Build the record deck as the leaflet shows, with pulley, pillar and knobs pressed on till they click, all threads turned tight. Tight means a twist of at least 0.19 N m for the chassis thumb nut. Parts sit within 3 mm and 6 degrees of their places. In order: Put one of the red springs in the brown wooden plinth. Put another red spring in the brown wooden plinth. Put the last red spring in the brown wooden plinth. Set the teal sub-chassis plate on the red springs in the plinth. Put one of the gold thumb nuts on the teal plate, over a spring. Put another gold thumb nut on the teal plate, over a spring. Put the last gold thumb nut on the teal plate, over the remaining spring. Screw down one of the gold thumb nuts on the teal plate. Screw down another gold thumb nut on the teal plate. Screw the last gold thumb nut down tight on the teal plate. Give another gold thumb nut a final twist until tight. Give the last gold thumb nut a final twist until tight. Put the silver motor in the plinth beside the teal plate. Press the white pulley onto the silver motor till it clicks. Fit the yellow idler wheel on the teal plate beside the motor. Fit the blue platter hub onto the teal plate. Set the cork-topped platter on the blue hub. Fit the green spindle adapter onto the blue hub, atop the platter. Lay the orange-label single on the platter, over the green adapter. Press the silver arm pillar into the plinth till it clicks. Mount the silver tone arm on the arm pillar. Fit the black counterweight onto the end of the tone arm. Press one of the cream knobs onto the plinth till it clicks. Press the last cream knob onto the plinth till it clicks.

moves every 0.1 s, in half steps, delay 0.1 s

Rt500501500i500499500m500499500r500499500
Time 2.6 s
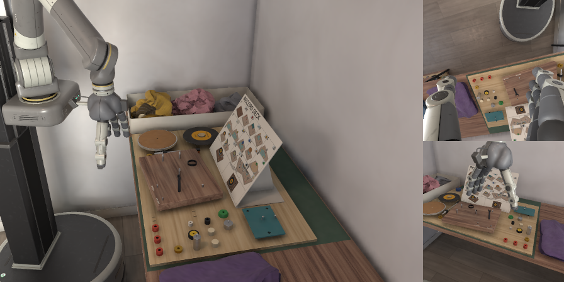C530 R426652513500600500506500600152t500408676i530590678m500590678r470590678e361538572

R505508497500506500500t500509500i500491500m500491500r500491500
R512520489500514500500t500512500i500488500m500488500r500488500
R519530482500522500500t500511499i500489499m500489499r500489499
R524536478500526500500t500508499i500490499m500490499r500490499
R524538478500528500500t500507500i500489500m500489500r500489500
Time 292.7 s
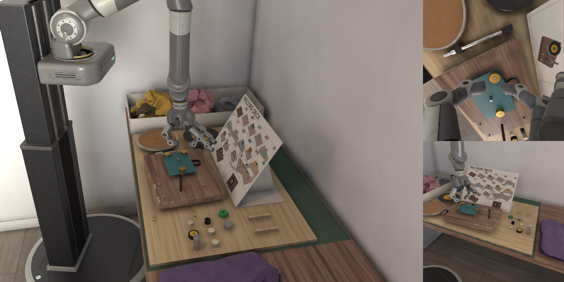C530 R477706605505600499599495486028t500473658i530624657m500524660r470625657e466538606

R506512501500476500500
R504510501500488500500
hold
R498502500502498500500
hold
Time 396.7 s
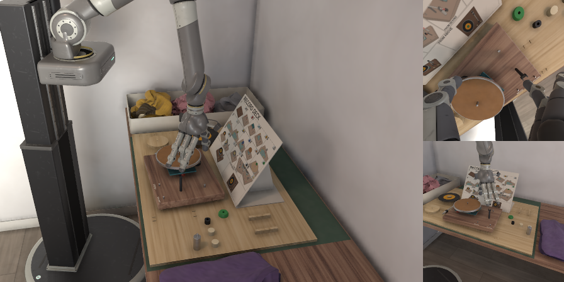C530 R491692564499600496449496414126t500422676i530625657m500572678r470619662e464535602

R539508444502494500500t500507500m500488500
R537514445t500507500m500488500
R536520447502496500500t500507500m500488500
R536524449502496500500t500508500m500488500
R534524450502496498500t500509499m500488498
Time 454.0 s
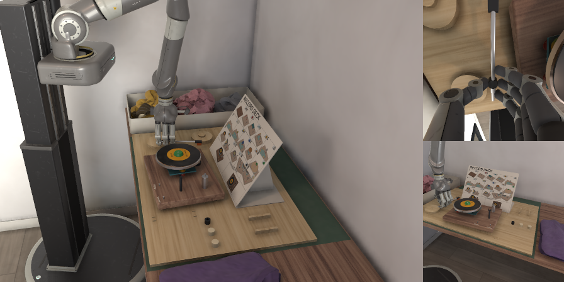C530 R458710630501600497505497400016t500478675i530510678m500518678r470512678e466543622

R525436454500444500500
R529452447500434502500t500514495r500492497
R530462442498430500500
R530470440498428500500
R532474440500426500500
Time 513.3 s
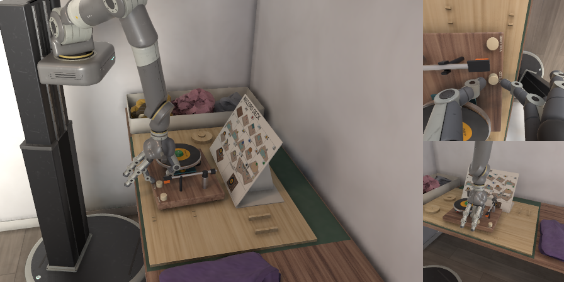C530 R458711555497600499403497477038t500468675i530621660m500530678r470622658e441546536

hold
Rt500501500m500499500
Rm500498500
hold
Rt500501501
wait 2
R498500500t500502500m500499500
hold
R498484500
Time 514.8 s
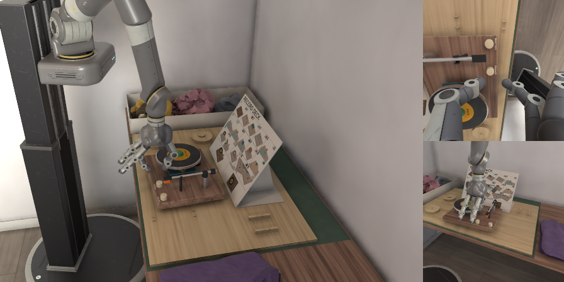C530 R455695554497600499403497478035t500470676i530623658m500528678r470624657e436533541

R478430495e431442505
R483446496
R487464497
R493480497
R498490500
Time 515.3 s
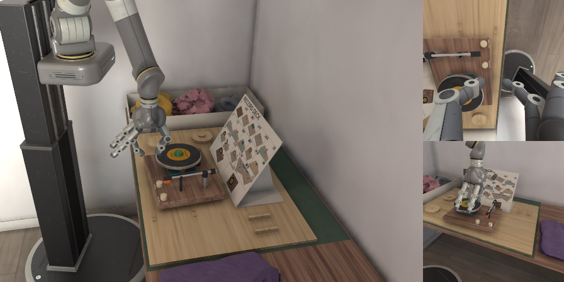C530 R450679553497600499403497477035t500470676i530623658m500528678r470624657e419517543

hold
hold
R500500500
hold
hold
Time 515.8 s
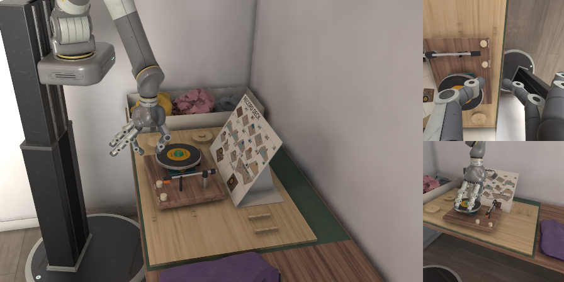C530 R450679553497600499403497477035t500470676i530623658m500528678r470624657e419517543

hold
hold
hold
hold
hold
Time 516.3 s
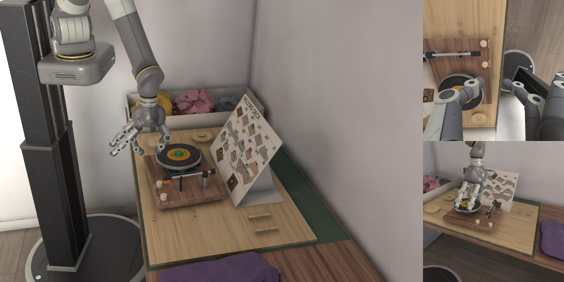C530 R450679553497600499403497477035t500470676i530623658m500528678r470624657e418517543

done
